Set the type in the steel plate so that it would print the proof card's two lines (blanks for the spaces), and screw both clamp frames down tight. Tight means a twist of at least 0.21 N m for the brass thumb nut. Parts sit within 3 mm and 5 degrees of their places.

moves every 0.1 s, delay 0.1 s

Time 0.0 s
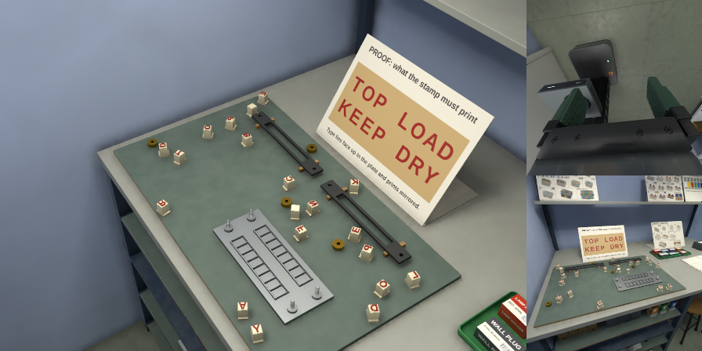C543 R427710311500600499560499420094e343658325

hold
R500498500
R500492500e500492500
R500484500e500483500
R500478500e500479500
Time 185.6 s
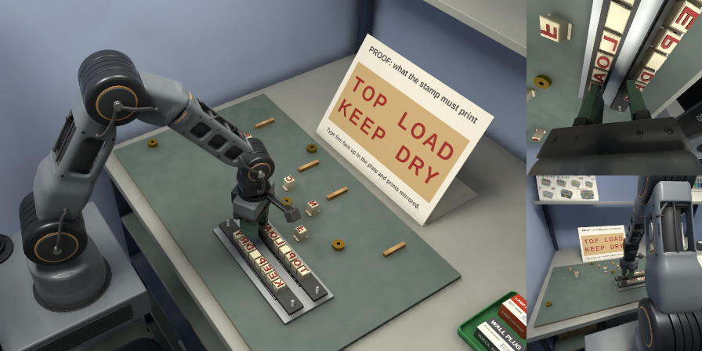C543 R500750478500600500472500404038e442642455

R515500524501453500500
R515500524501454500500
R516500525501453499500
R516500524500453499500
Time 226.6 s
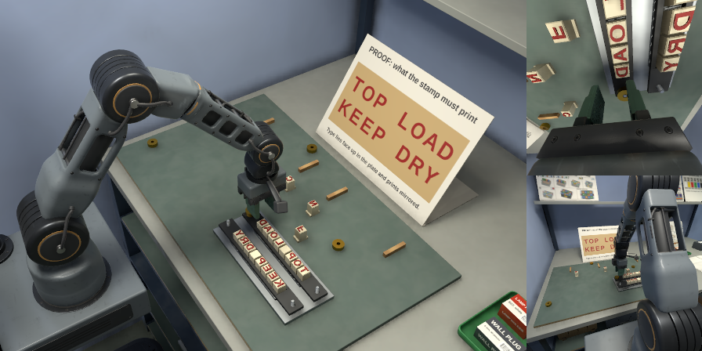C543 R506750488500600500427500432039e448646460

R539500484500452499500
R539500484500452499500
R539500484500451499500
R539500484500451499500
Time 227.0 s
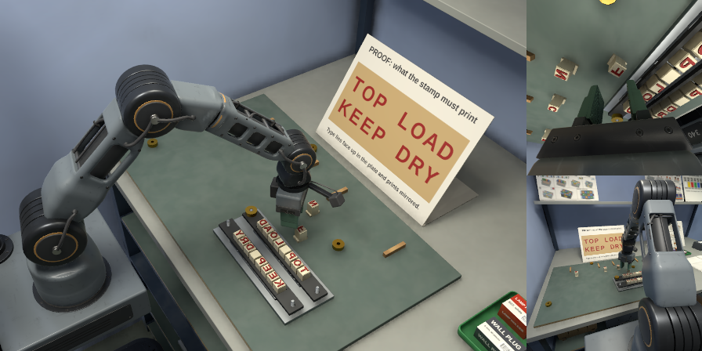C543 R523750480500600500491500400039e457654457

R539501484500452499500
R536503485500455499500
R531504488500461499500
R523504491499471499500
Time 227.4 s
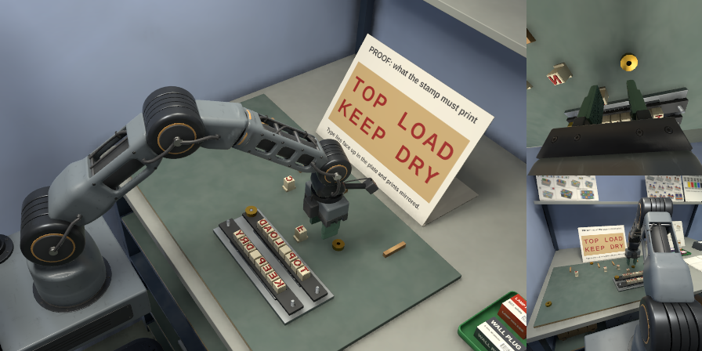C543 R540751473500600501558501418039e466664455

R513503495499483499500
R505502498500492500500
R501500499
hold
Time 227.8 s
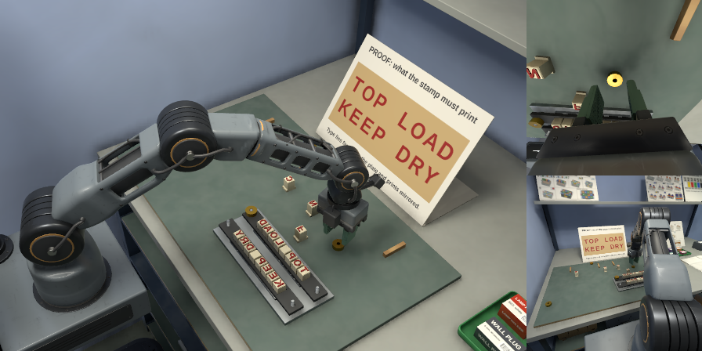C543 R545752471500600500575500434039e469667454

R500500500
hold
hold
R500502500500499500500
R501506500
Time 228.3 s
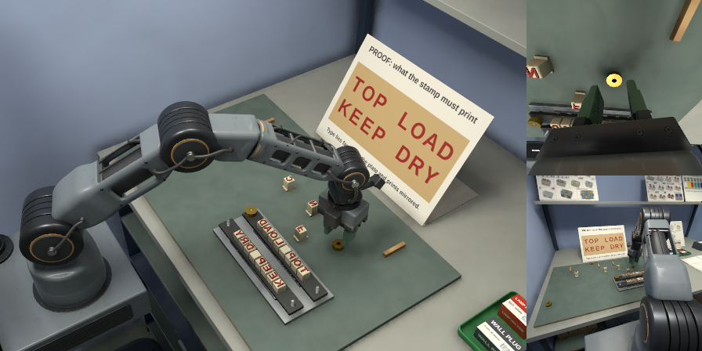C543 R545752471500600500575500434039e469667454

R501511500500498500500
R501515500
R500518500
R500516500
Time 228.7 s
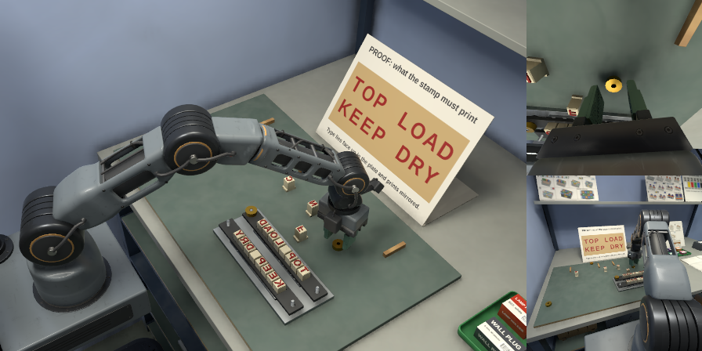C543 R545758471500600500577500436039e471670455

R500511500
R500506500
hold
hold
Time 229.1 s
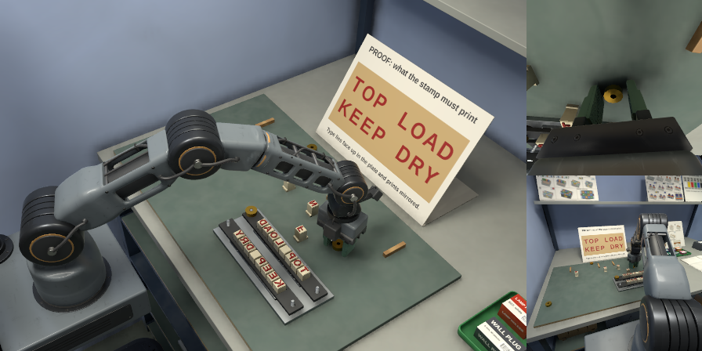C543 R545762471500600500577500436039e472672455

R500500500500500500461
hold
R500501500
hold
hold
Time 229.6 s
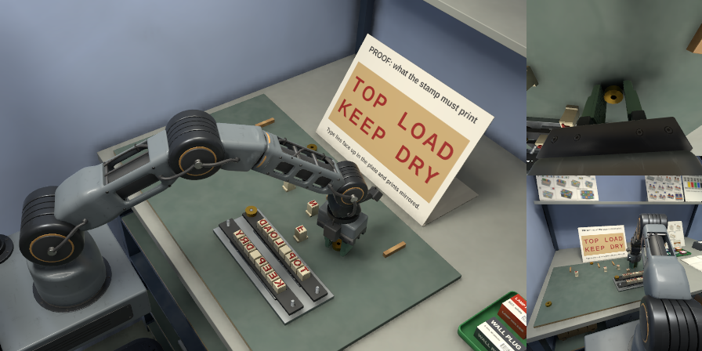C543 R545763471500600500577500436028e472672455

hold
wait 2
R500494500500499500500
R499487499500497500500
R497475494500490499500
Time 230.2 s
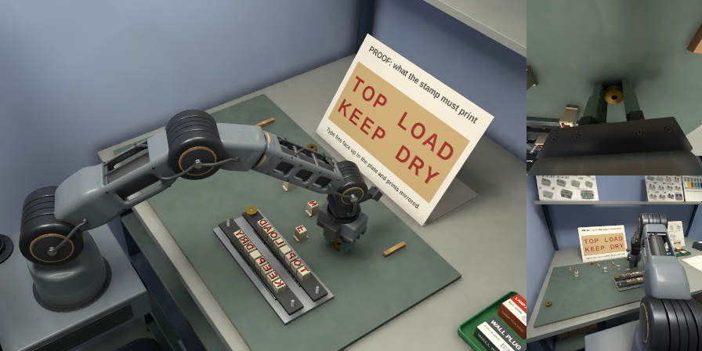C543 R545761471500600500577500437027e471670455

R495468488500480499500
R492474480500468500500
R490487474500458500500
R489495472500453500500
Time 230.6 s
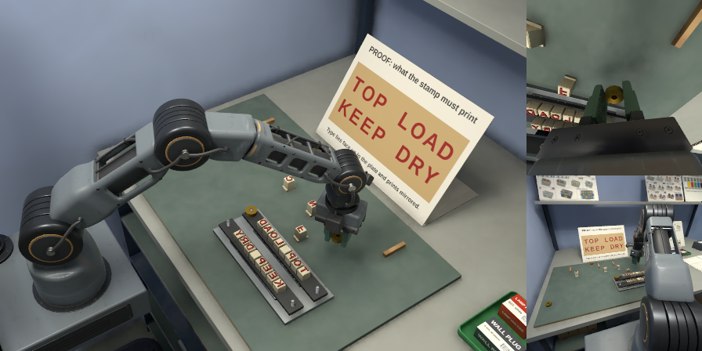C543 R542750464500600500595500470027e466661450

R488498471499451500500
R488500471499450499500
R488501471500450499500
R488500471500451500500
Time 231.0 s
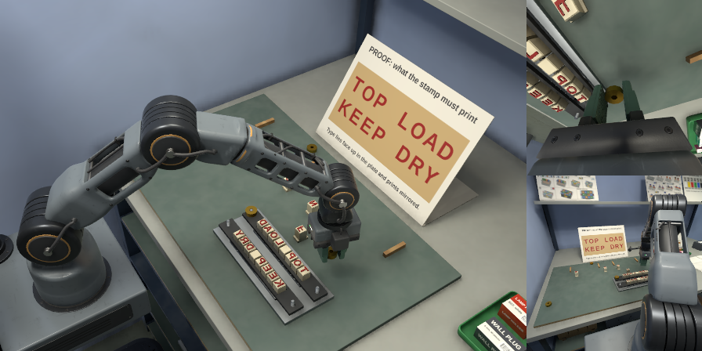C543 R537749451500600500590499543027e462656444

R488500471499451500500
R489500474499456499500
R491500479500463500500
R495499487500475500500
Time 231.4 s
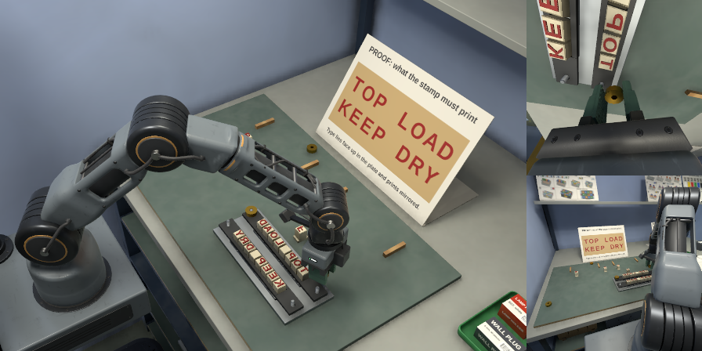C543 R532749439500600500542500591027e459653439

R497500493500487500500
hold
hold
hold
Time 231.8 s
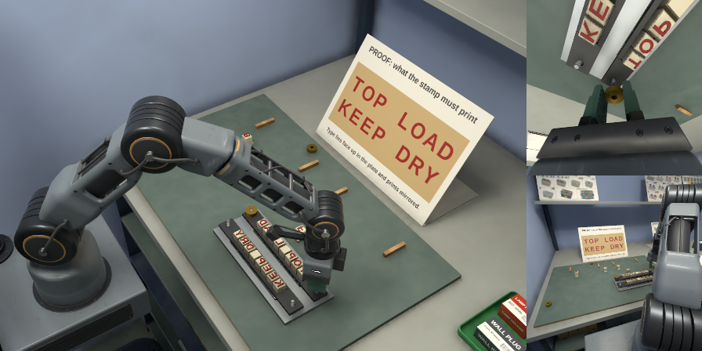C543 R531749436500600500525500597027e459653439

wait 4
R500501500
R500503499
R500506499
R500509499
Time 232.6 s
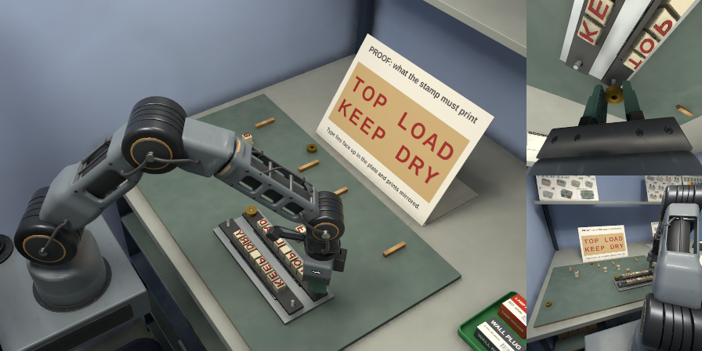C543 R531751436500600500525500597027e459653439

R500509500
R500507500
R500506500
R500505500
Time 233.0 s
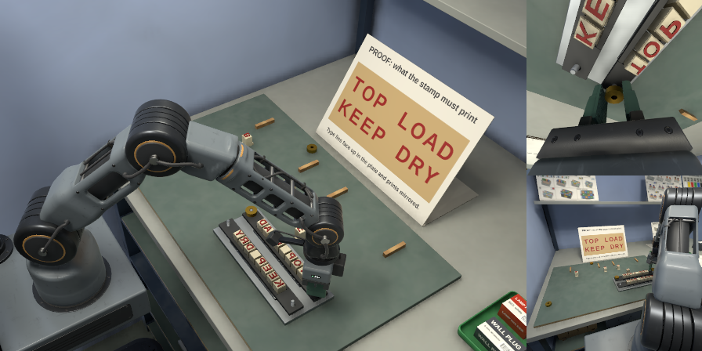C543 R530754436500600500525500597027e461655439

R500502500
R500502500
hold
hold
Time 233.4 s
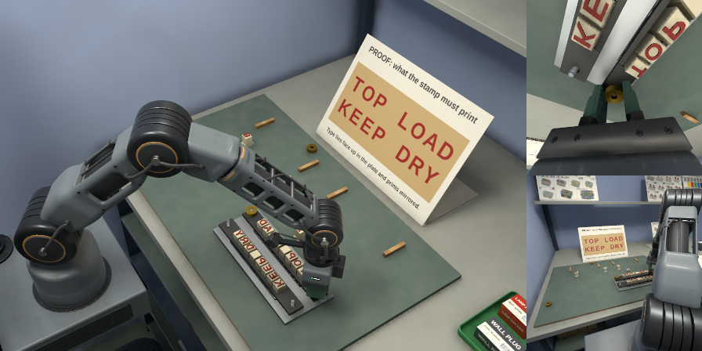C543 R530755436500600500525500597027e461655439

R501501500500521500500
R501501500500543500500
R501501500500550500500
R501501500500551500500
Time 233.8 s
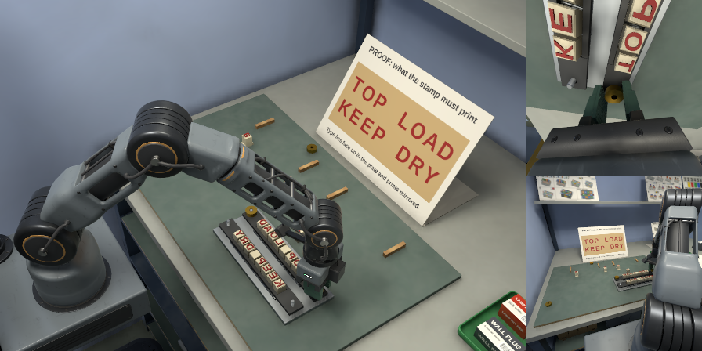C543 R530755436500600500569500572027e461655439

R501501500500552501500
R501501500501551501500
R500501499500551500500
R500501499500551500500
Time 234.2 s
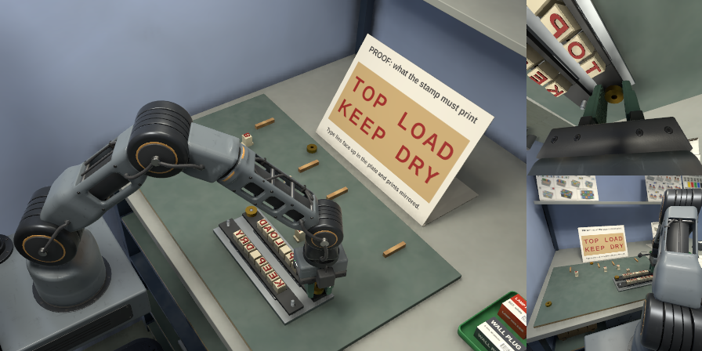C543 R530755436500600500600500503027e461655439

R500501500500552500500
R500501500500552501500
R500501500501551501500
R500501500501550500500
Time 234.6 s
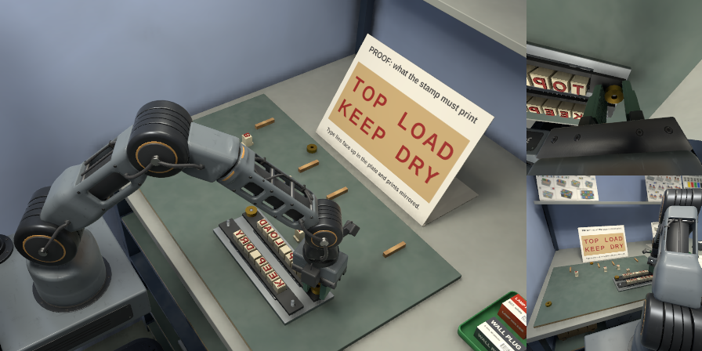C543 R530755436500600500573500431027e461655439

R500501500500551500500
R500501500500551501500
R500501500501551501500
R500501500501551501500
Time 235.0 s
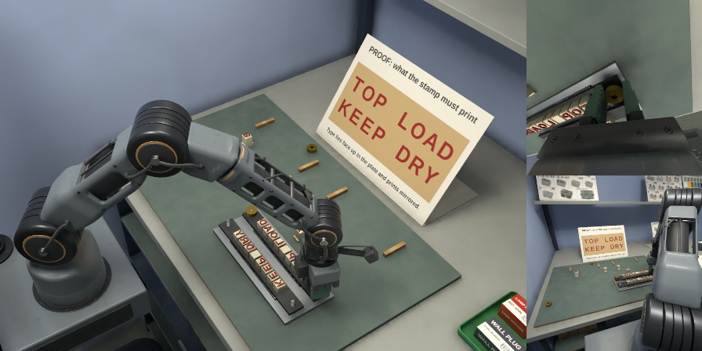C543 R530755436500600500504500400027e461655439

R500501500501551500500
R500501500501551500500
R500501500501551500500
R500501500501551501500
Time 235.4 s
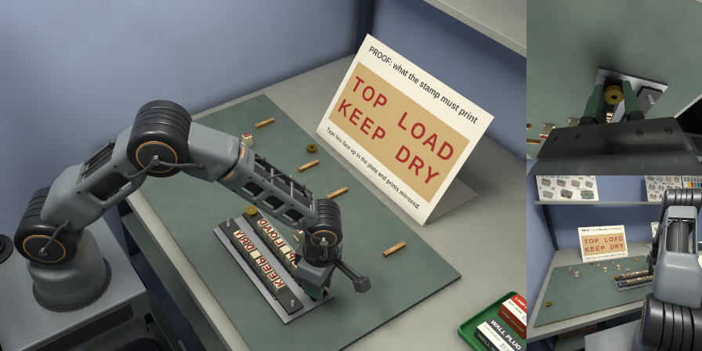C543 R530755436501600500432500426027e461655439

R500501500501550501500
R500501500500551500500
R500500500500551500500
R500500500500551500500
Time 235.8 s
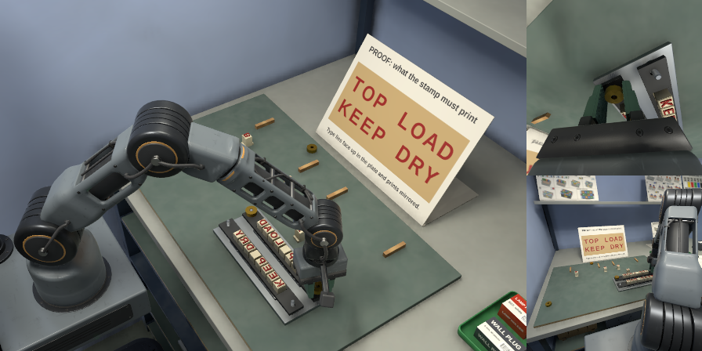C543 R530755436500600500400500495027e461655439

R500500500500551501500
R501500500501551501500
R501500500500550500500
R501500500500551500500
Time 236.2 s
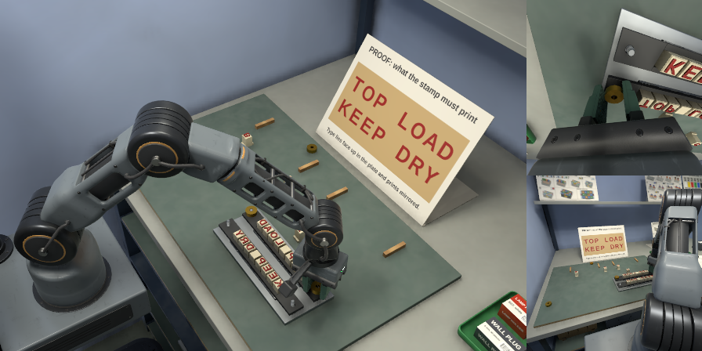C543 R530755436500600500425500566027e461655439

R501500500501551500500
R501500500500547500500
R501500500500529501500
R501500500501510500500
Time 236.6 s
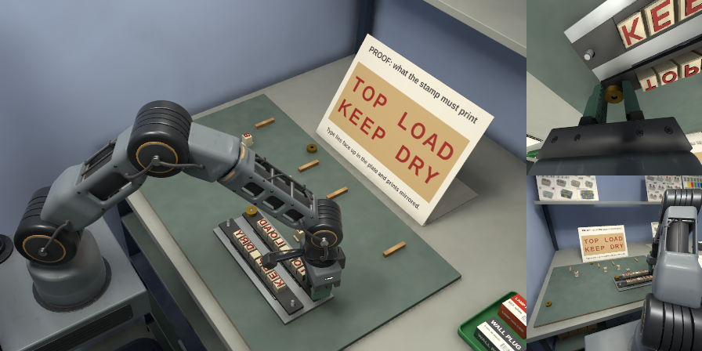C543 R530755436500600500479500598027e461655439

hold
R501500500500500500500
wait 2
R501500500500500500510
R501500500500499500507
hold
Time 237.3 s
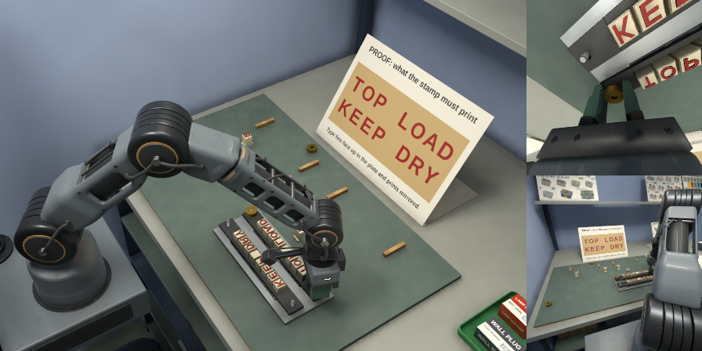C543 R530755436500600500482500598027e461655439

hold
hold
R500500500500500500500
R499500500500496500500
